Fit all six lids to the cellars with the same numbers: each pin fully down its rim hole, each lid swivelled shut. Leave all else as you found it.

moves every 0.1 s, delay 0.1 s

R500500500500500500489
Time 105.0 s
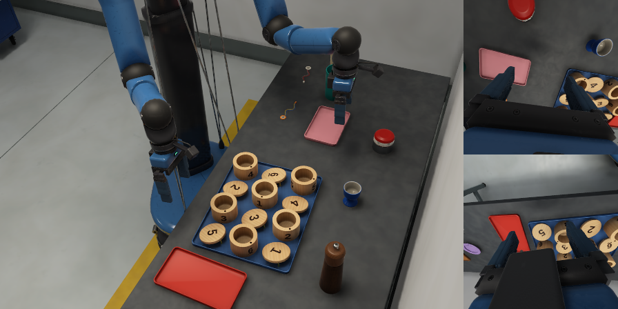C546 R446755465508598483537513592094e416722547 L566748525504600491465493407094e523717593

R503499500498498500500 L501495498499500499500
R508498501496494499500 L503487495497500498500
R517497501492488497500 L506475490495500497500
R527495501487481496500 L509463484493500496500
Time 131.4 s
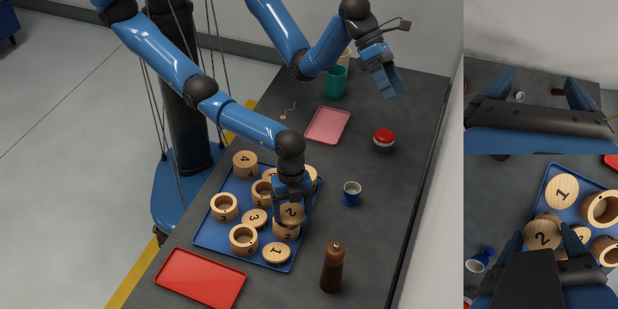C546 R522770449503599485401500484074e465714515 L587701486539566436452455425094e542730561

R500504500
R500503500
hold
hold
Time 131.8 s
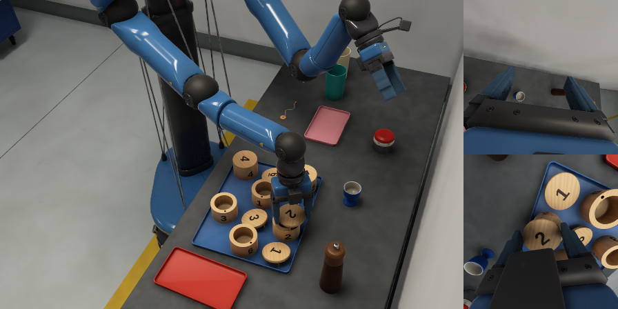C546 R522772449502599485401500484074e465714515 L587701486539566436452455425094e542730561

hold
R500503501501499500500
R499507500
R499507500500498500500
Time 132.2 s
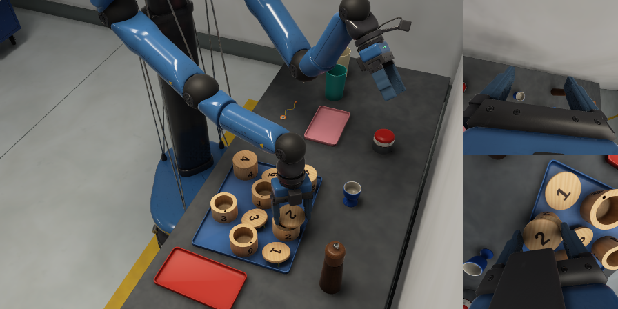C546 R522773449502599486401500484074e465713515 L587702486539566436452455425094e542730561

R499505500500496500500 L500500500
R499503501500491500500
R497501501500486500500
R496500501500484500500
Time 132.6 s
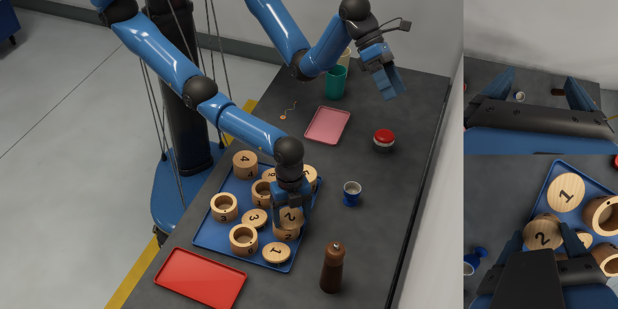C546 R522775449504599486404500473074e465715515 L588702486539566436452455425094e542730561

R497499500500484500500
R497500500500486500500
R497500500500488500500
R498501500500493500500
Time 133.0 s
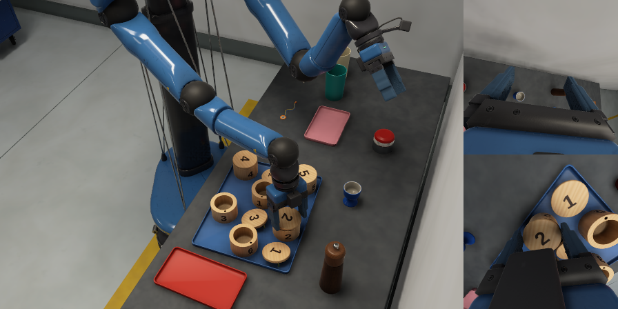C546 R521775449507599487411500454074e462719516 L587702486539566436452455425094e542730561

R499501500500497500510
R500501501500499500509
hold
hold
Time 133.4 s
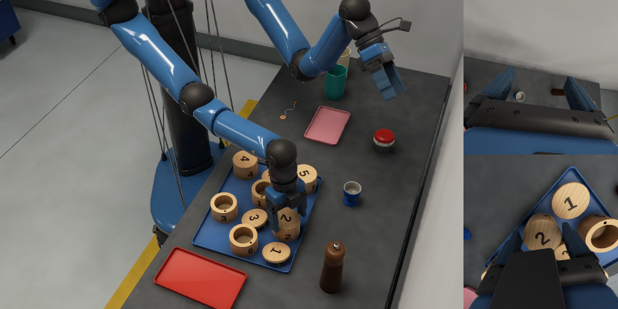C546 R520776449508599488415500448079e462720516 L587702486539566436452455425094e542730561

R500499500
hold
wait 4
R500492500
R500485499498500499500
